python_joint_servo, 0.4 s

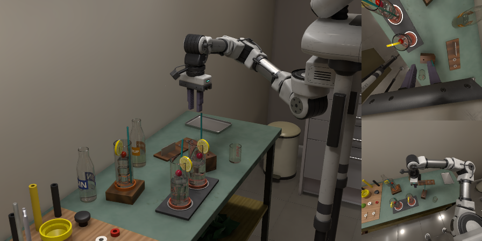R joints 33 107 -67 114 -64 102 12, 590 193 1123, -1 2 -100, 97 -25 -1, 28. Torso joints 653. Base. Camera -78 1536 1701, 44 -81 -39, -88 -47 -1
arm.servo_j([0.570, 1.861, -1.167, 1.985, -1.121, 1.783, 0.214])
arm.gripper.move(0.028)
torso.move(0.653)
base.move(0.000, 0.000, 0.000)

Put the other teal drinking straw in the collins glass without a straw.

arm.servo_j([0.805, 1.870, -1.163, 2.041, -1.097, 1.766, 0.035])
